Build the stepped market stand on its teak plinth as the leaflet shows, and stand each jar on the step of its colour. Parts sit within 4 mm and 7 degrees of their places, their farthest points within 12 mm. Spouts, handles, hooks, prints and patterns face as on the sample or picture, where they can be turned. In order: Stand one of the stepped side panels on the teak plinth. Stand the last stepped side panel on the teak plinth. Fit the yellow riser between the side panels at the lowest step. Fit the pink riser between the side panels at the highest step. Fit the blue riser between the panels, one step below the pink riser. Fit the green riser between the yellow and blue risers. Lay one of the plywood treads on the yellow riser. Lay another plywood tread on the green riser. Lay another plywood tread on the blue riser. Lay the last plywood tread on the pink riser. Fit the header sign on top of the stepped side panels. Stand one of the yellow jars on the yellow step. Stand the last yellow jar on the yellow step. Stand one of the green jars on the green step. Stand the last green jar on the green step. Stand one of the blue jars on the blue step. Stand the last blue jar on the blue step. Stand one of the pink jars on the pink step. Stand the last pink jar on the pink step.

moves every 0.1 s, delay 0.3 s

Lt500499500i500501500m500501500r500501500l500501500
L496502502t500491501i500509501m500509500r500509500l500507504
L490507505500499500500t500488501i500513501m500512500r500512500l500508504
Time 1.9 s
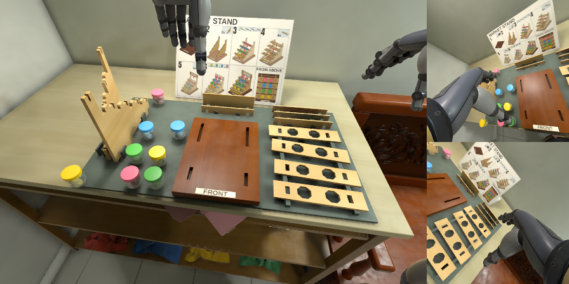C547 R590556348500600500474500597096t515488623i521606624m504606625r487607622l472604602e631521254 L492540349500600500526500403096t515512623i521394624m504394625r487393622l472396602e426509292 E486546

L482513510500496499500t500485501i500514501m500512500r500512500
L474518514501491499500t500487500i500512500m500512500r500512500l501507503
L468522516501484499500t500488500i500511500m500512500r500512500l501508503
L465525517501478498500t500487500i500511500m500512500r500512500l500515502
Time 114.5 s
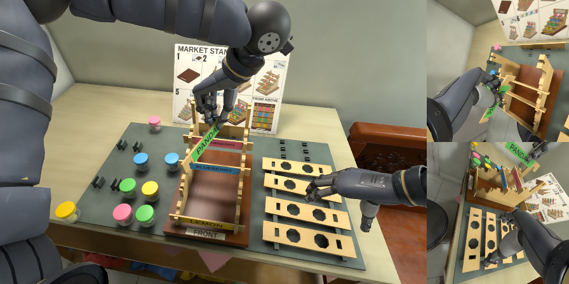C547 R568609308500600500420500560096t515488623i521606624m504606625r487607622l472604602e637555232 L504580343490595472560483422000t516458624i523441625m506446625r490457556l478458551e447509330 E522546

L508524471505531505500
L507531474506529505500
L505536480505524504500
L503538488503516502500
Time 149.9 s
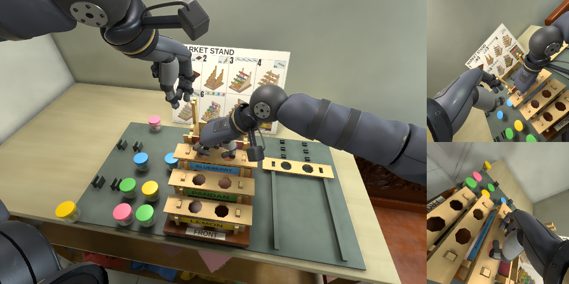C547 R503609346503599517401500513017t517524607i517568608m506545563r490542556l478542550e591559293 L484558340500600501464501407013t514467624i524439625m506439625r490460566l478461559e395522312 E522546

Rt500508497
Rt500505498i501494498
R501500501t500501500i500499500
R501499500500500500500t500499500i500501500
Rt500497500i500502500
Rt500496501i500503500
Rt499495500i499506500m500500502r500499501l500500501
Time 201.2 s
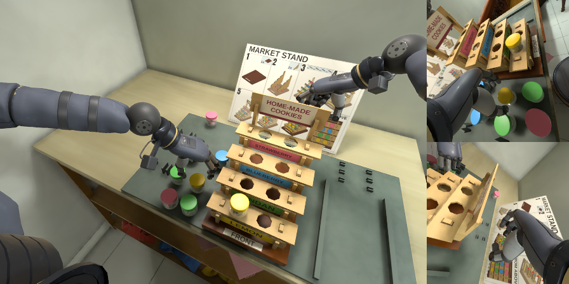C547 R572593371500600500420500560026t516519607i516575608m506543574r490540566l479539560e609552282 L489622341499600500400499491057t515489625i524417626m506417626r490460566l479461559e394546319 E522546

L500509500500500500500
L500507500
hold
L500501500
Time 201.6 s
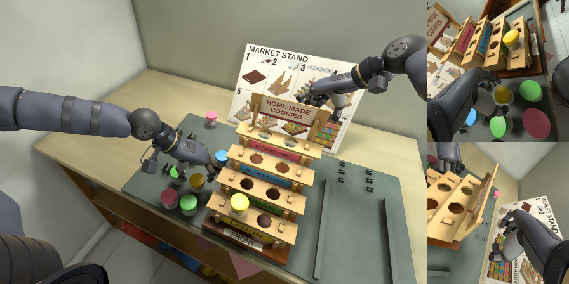C547 R572593371500600500420500560026t516519607i516575608m506543574r490540566l479539560e609552282 L489627340500600500400500491057t515489625i524417626m506417626r490460566l479461559e395548320 E522546

hold
hold
L501500500t500496500i500505500m500505500
L501501500
Lt500496500i500505500m500506500
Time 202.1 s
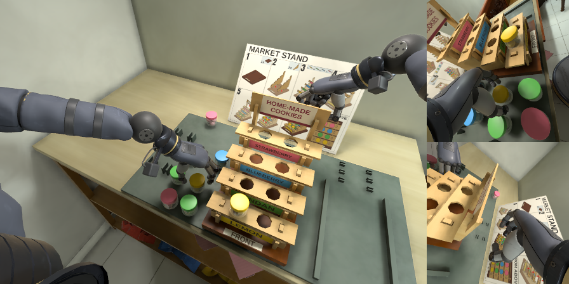C547 R572593371500600500420500560026t516519607i516575608m506543574r490540566l479539560e609552282 L489628340500600500400500491057t515489625i524417626m506417626r490460566l479461559e395548320 E522546

Lt500496500i500505500m500506500
L500500500t500496500i500506500m500506500
Lt500496500i500506500m500506500
Lt500495500i500506500m500506500
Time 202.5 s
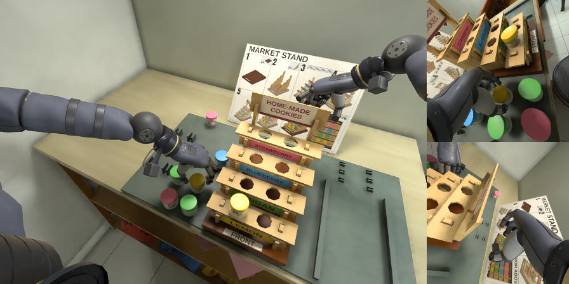C547 R572593371500600500420500560026t516519607i516575608m506543574r490540566l479539560e609552282 L489628341500600500400500491044t515484625i524424626m506425626r490460566l479461559e395548320 E522546

Lt500500499i500501500m500503500
Lt500495499i499503499m500502499
Lt500490498i499504499m500504498r500500497l500499498
L500499500t501486498i499506499m500505498l501500497
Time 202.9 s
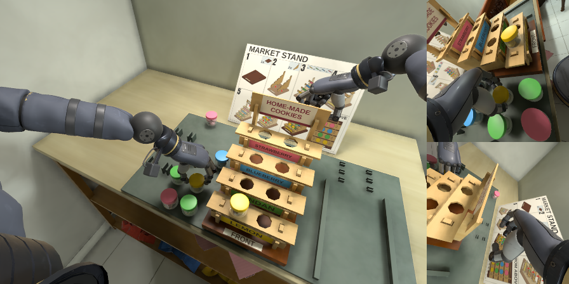C547 R572593371500600500420500560026t516519607i516575608m506543574r490540566l479539560e609552282 L489628341500600500400500491040t515484625i524428626m506429626r490460566l479461559e395548320 E522546

L500492500r500500497l501500497
L500483500i500507498m500506498r500500497l501500497
L500473499500503500500r500500497
L501465498499506500500i499507499r500500497l500500498
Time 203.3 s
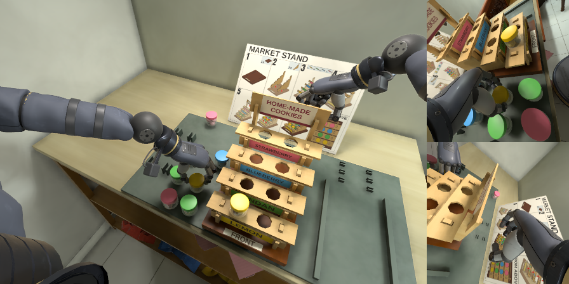C547 R572593371500600500420500560026t516519607i516575608m506543574r490540566l479539560e609552282 L489627341500600500400500491038t515482624i524429626m506429626r490460563l479461557e395548320 E522546

L505457494498512500500i499506499r500500497l500500498
L510454488496517500500
L517457481496521501500r500499497l500499498
L524462476496523501500
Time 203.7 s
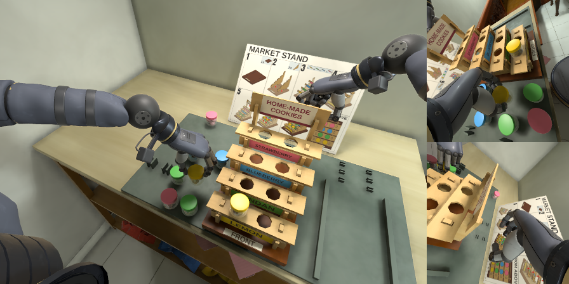C547 R572593371500600500420500560026t516519607i516575608m506543574r490540566l479539560e609552282 L491610339500600498400500504038t515482624i524429626m506429625r490460559l479461554e394545318 E522546

L530470473497524501500
L535477472498524501500
L538485471500524500500r499499499l500499499
L540491470501523499500
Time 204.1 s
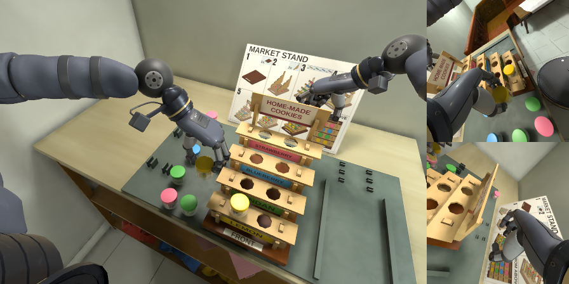C547 R572593371500600500420500560026t516519607i516575608m506543574r490540566l479539560e609552282 L500596330498600494406500534038t515482624i524429625m506429625r490459557l479460552e403539325 E522546

L541500470501523498500e552493521
L541508472502522498500e555497518
L538517476502519498500
L533524479502516497500
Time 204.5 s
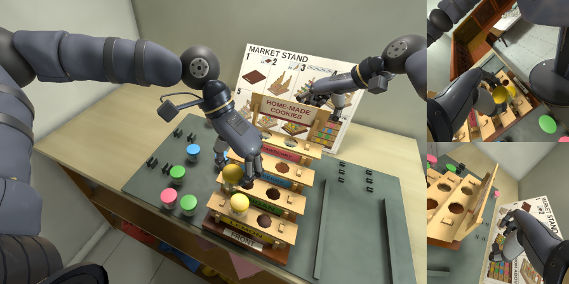C547 R572593371500600500420500560026t516519607i516575608m506543574r490540566l479539560e609552282 L519593316496600497426500568038t515482624i524429625m506429625r490458556l478459551e424535335 E522546

L522528486501510497500
L512528493501505498500
L504523497
L501517499500500500500
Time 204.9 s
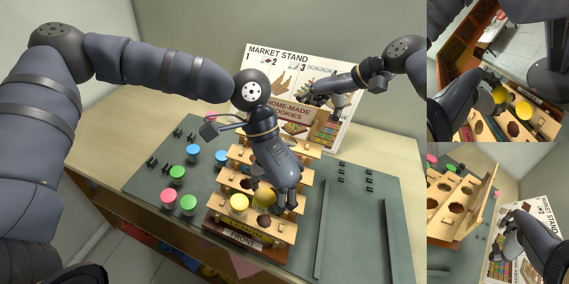C547 R572593371500600500420500560026t516519607i516575608m506543574r490540566l479539560e608552282 L531603308499600499441500581038t515482624i524429625m506429625r490458556l478459551e443539341 E522546

L500509500
hold
hold
hold
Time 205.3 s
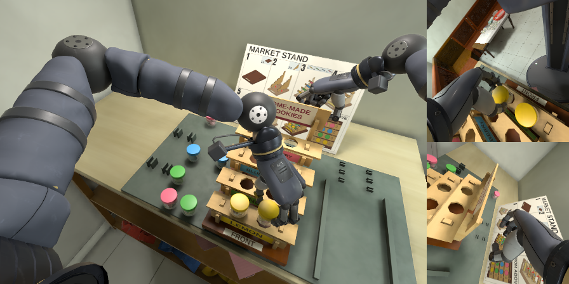C547 R572593371500600500420500560026t516519607i516575608m506543574r490540566l479539560e609552282 L532609308499600500442500581038t515482624i524429625m506429625r490458556l478459551e446543341 E522546

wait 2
L500502499
L501504499499500501500
L501504499
L500504500
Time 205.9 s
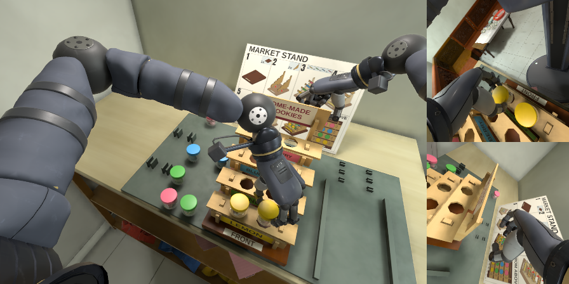C547 R572593371500600500420500560026t516519607i516575608m506543574r490540566l479539560e609552282 L532609308499600500442500581038t515482624i524429625m506429625r490458556l478459551e445543341 E522546

L500504500
L500505500
L500505500
L499505500
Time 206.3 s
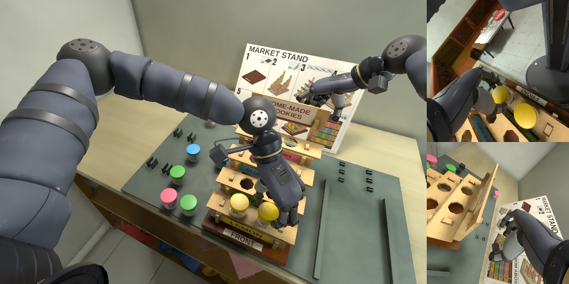C547 R572593371500600500420500560026t516519607i516575608m506543574r490540566l479539560e609552282 L532611308498600499442500581038t515482624i524429625m506429625r490458556l478459551e446544342 E522546

L500505500
L500505500
hold
hold
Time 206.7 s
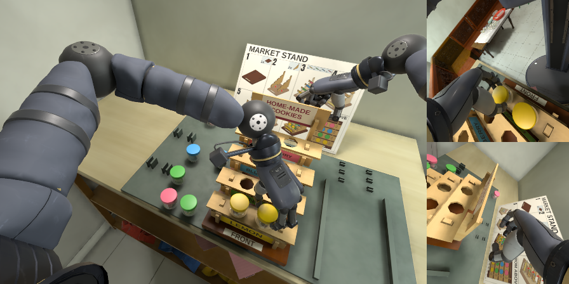C547 R572593371500600500420500560026t516519607i516575608m506543574r490540566l479539560e609552282 L532614308498600499442500581038t515482624i524429625m506429625r490458556l478459551e447545342 E522546

hold
Lt501494499i499503499m500503499r500499500
L500499500t501500500i500501500m500501500r500500499
Lt500501500i500499500m500498500r500501500
Lt500502500i500497500m500497500r500501500
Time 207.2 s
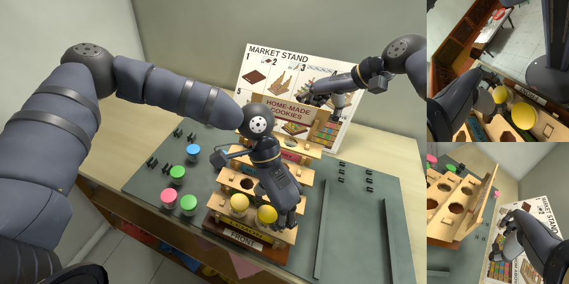C547 R572593371500600500420500560026t516519607i516575608m506543574r490540566l479539560e609552282 L532614308498600499442500581038t515482624i524429625m506429625r490458556l478459551e447546342 E522546

Lt499503500i500496500m500496500
Lt499505500i500492500m500492500r500500502l500501501
Lt500503500r500501503l501503503
Lt500501500i500496500r500501507l500502505
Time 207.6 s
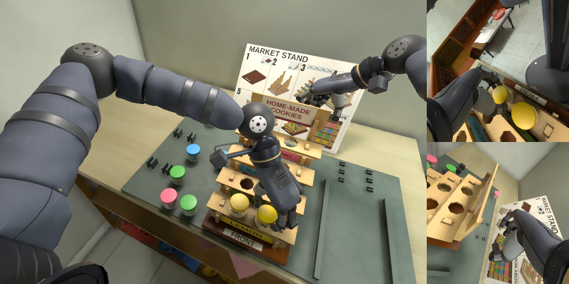C547 R572593371500600500420500560026t516519607i516575608m506543574r490540566l479539560e609552282 L532614308498600499442500581044t515485624i524426625m506426625r490459556l478459551e447545342 E522546

L500496500t500502500i500496500m500496500
L500489499l500500503
L497483500r500500502
L491479502500501500500r500500502l501500502
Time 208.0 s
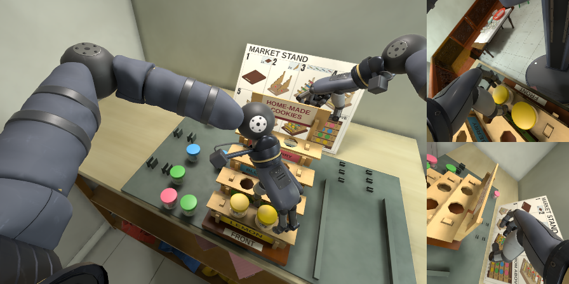C547 R572593371500600500420500560026t516519607i516575608m506543574r490540566l479539560e609552282 L532614308498600499442500581053t515488624i524420625m506419626r490460561l478461555e447545342 E522546

L481480506500503499500r500500502
L468485510500506499500l501500502
L457492514500508500500r500500501
L452499515500510500500
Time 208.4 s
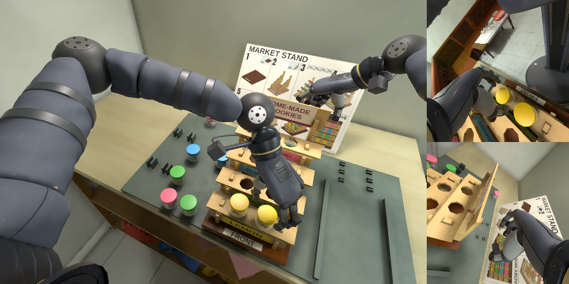C547 R572593371500600500420500560026t516519607i516575608m506543574r490540566l479539560e608552282 L528605309499600499443500583058t515490624i524417626m506417626r490460565l479461558e441542341 E522546

L452507515500511500500
L452514515500512500500
L454519515500512500500
L457523513500511500500
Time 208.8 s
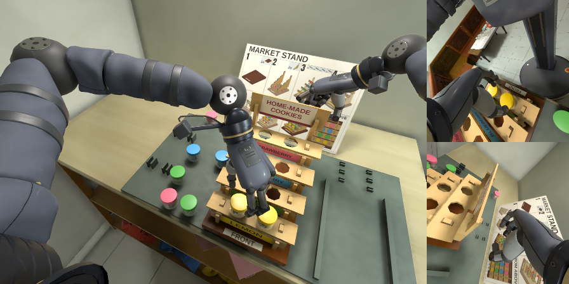C547 R572593371500600500420500560026t516519607i516575608m506543574r490540566l479539560e609552282 L509604315500600500455500589058t515490624i524417626m506417626r490460566l479461559e424544337 E522546

L462525511500509500500
L470525509501506501500e485506492
L480522506501503501500
L490518504
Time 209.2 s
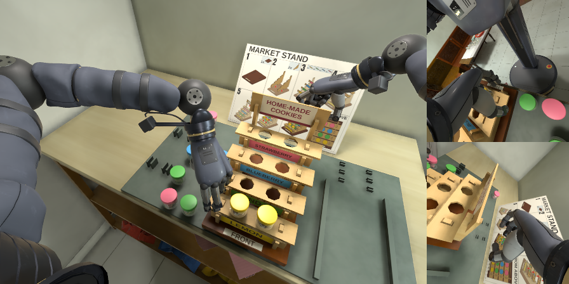C547 R572593371500600500420500560026t516519607i516575608m506543574r490540566l479539560e609552282 L492612320501600500469501595058t515490624i524417626m506417626r490460566l479461559e411550332 E522546

L497512501500501500500
L500506500
hold
hold
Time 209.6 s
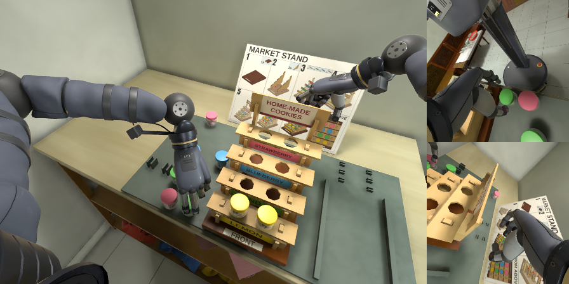C547 R572593371500600500420500560026t516519607i516575608m506543574r490540566l479539560e609552282 L485621322500600500473500596058t515490624i524417626m506417626r490460566l479461559e409552330 E522546

hold
L500502500
L500506501499499501500
L499509501
L499510500
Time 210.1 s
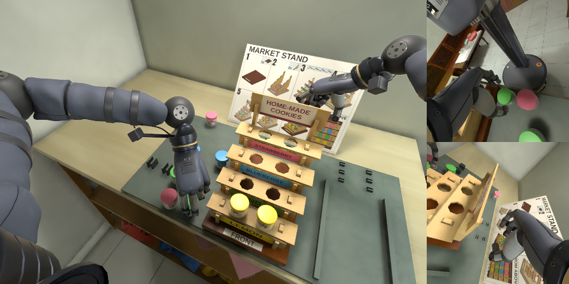C547 R572593371500600500420500560026t516519607i516575608m506543574r490540566l479539560e609552282 L485622322500600500474500596058t515490624i524417626m506417626r490460566l479461559e409552330 E522546

L500509500
L500507499
L500504499
hold
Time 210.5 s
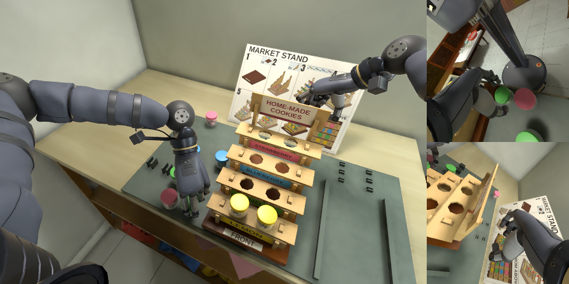C547 R572593371500600500420500560026t516519607i516575608m506543574r490540566l479539560e609552282 L485626323499600499473501596058t515490624i524417626m506417626r490460566l479461559e410554331 E522546

hold
L500501501501501500500t500496500i500504500m500504500
Lt500495500i500505500m500505500
L501501500t500495500i500505500m500505500
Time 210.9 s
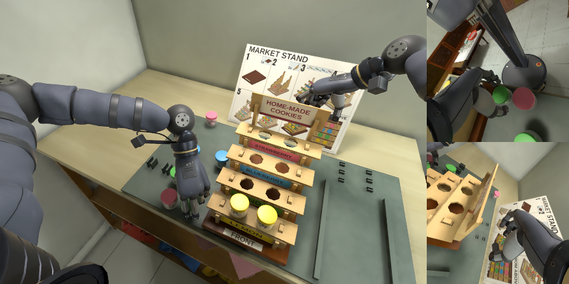C547 R572593371500600500420500560026t516519607i516575608m506543574r490540566l479539560e609552282 L485628322500600499473500596058t515490624i524417626m506417626r490460566l479461559e410554331 E522546

Lt500496500i500505500m500505500
L500500500t500496500i500505500m500505500
Lt500496500i500505500m500505500
Lt500496500i500506500m500505500
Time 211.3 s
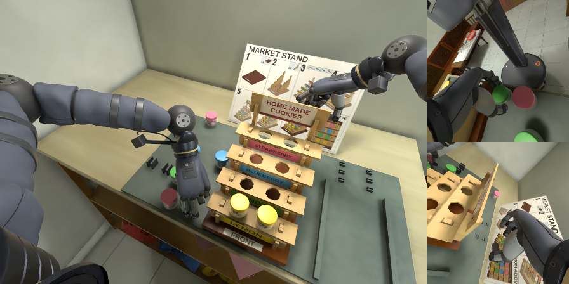C547 R572593371500600500420500560026t516519607i516575608m506543574r490540566l479539560e609552282 L485628323499600500474500596045t515484624i524424626m506424626r490460566l479461559e410554331 E522546

Lt500501500i500506500m500506500
Lt500498500i499501500m500501500
Lt501492499i499502499m500502499r500500499l500499499
L500499500t501486498i499503499m500502498r500500497l500500498
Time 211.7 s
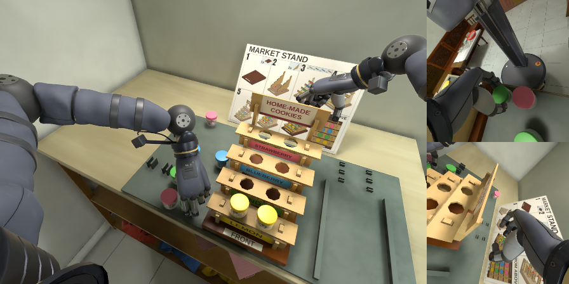C547 R572593371500600500420500560026t516519607i516575608m506543574r490540566l479539560e609552282 L485628323500600500474500596040t515483625i524428626m506428626r490460566l479461559e410554331 E522546

L500493500t501487498i499505499m500505498l501500497
L501484499t500487498i499507499m500507498r500500497l501500497
L504474498500497500500r500500497
L507468496500494500500r500500497l500500498
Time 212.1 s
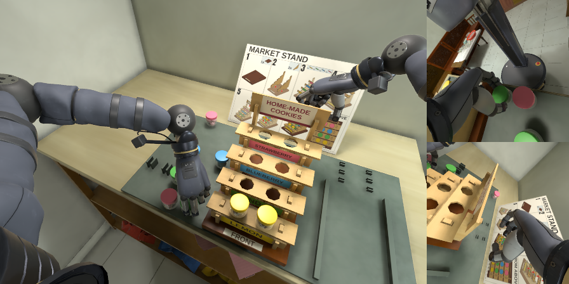C547 R572593371500600500420500560026t516519607i516575608m506543574r490540566l479539560e609552282 L485626323500600500473500596038t515481624i524427626m506428625r490460563l479461557e410554331 E522546

L512464495500490500500t501488498r500500497l500500498
L518464496500486500500
L522466498500483501500r500499497l500499498
L524469499500483501500e506482502
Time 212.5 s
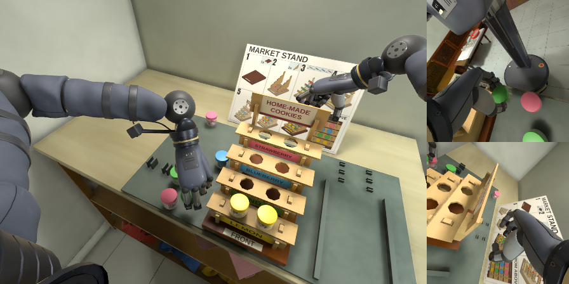C547 R572593371500600500420500560026t516519607i516575608m506543574r490540566l479539560e609552282 L488614321500600500465500594038t515481624i524428626m506428625r490460560l479461554e408549330 E522546

L527473501500483500500
L530476503500483500500m500506499r500499499l500499499
L533481505500483500500
L535485508500483500500
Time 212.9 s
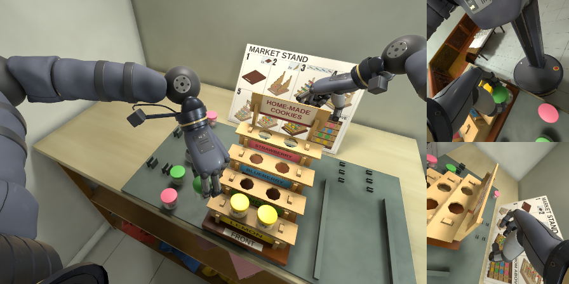C547 R572593371500600500420500560026t516519607i516575608m506543574r490540566l479539560e609552282 L500599321499600500440499580038t515481624i524428626m506428625r490459558l479460552e411542331 E522546

L536491510500484500500m500506498r499499499l500499499
L535498511501486500500
L529506510501490499500
L522511508500493499500
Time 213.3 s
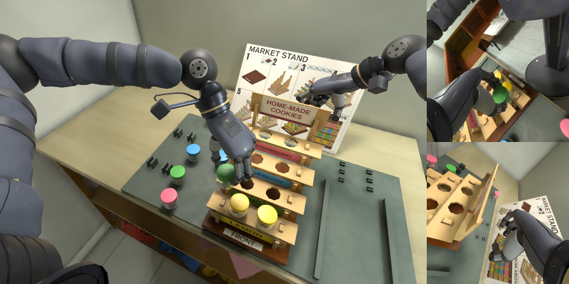C547 R572593371500600500420500560026t516519607i516575608m506543574r490540566l479539560e609552282 L513594324498600500424499566038t515481624i524428626m506428626r490458557l478459551e420537335 E522546

L512514505
L504513502
L501508500501500500500
hold
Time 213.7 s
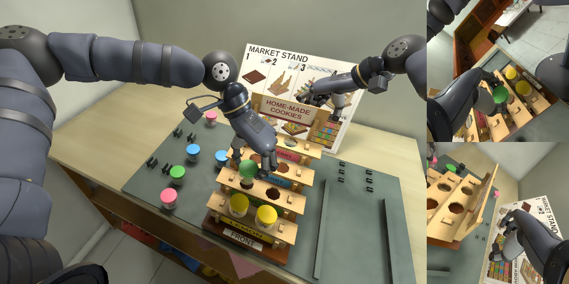C547 R572593371500600500420500560026t516519607i516575608m506543574r490540566l479539560e608552282 L523598328498600499418499557038t515481624i524428626m506428625r490458556l478458551e428538337 E522546

hold
hold
L499500500
L499502501499500499500
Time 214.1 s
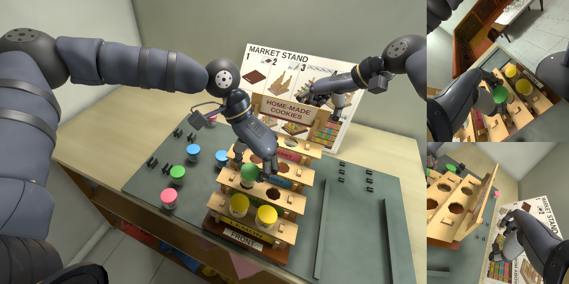C547 R572593371500600500420500560026t516519607i516575608m506543574r490540566l479539560e609552282 L523600328498600500418498557038t515481624i524428626m506428625r490458556l478458551e428538338 E522546

L499504501
L499504501
L500504500
L500504500
L500505500
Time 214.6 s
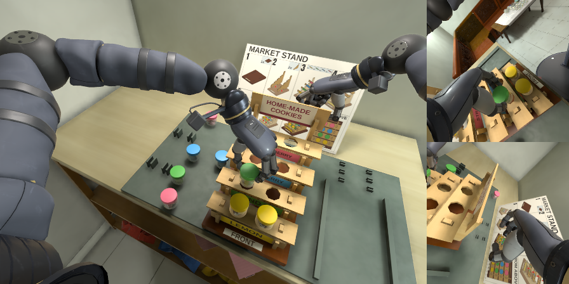C547 R572593371500600500420500560026t516519607i516575608m506543574r490540566l479539560e609552282 L523601328499600499418499557038t515481624i524428626m506428625r490458556l478458551e428540338 E522546

L500505500
L500505500
L500505500
L500504500
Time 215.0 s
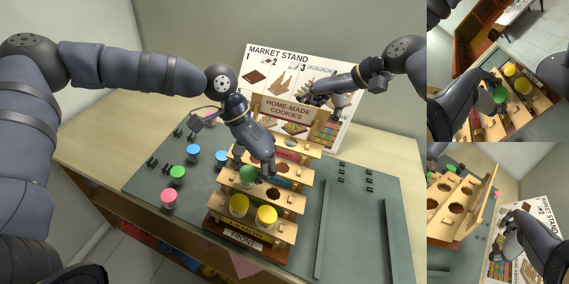C547 R572593371500600500420500560026t516519607i516575608m506543574r490540566l479539560e609552282 L523603329499600499418499557038t515481624i524428626m506428625r490458556l478458551e428541338 E522546

hold
L500501499
hold
hold
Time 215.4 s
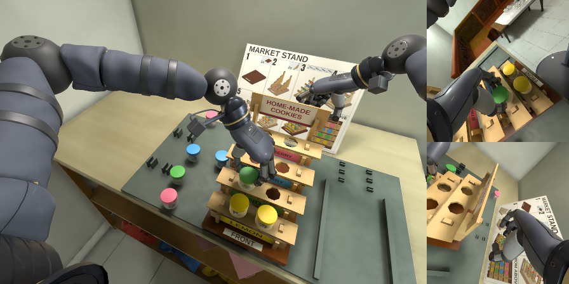C547 R572593371500600500420500560026t516519607i516575608m506543574r490540566l479539560e609552282 L523605329499600499418499557038t515481624i524428626m506428625r490458556l478458551e428541338 E522546

Lt500491499i500505499m500504499r500499500
L500499500t500497500i500502500m500501500
Lt500501500i500499500m500499500r500501500
Lt500502500i500498500m500498500r500501500
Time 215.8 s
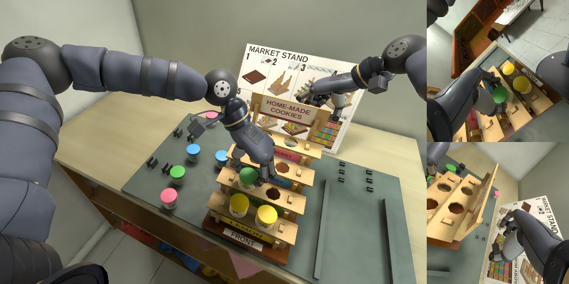C547 R572593371500600500420500560026t516519607i516575608m506543574r490540566l479539560e609552282 L523605328499600499418499557038t515481624i524428626m506428626r490458556l478458551e428541338 E522546

Lt500503500i500496500m500497500
Lt500504500i500496500m500496500
Lt500504500i500494500m500493500r500500503l500502504
Lt500502500r500501504l500501503
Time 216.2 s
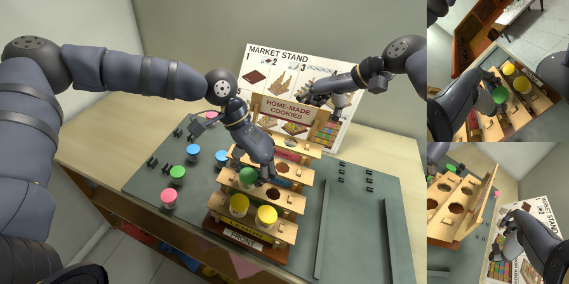C547 R572593371500600500420500560026t516519607i516575608m506543574r490540566l479539560e609552282 L523605329499600499418499557044t515485625i524425626m506425626r490458556l478458551e428541338 E522546

Lr500501507l501502506
L500497500t500503500i500496500m500496500
L500490500r500500504l500500503
L498484501r500500502l500500502
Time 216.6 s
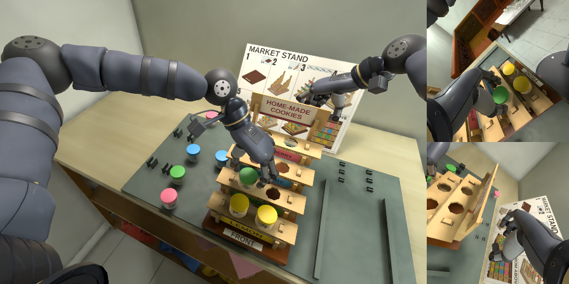C547 R572593371500600500420500560026t516519607i516575608m506543574r490540566l479539560e609552282 L523605329499600499418499557053t515487625i524420626m506419626r490460562l478461556e428541338 E522546

L494482502r500500502
L486483504500499500500
L474489508500497500500l501500501
L464496512500494500500
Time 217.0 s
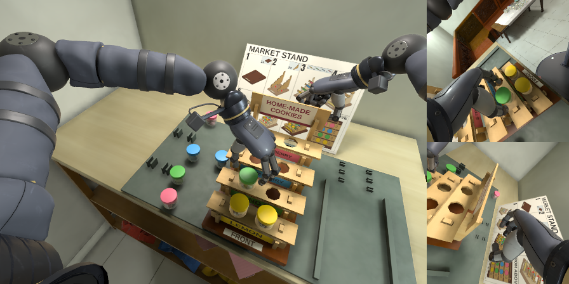C547 R572593371500600500420500560026t516519607i516575608m506543574r490540566l479539560e608552282 L521598329499600499417499556058t515490625i524417626m506416626r490460565l478461559e426539337 E522546

L458504515500492500500
L456511517500490500500
L457517517500489500500e460509477
L459520516500489500500
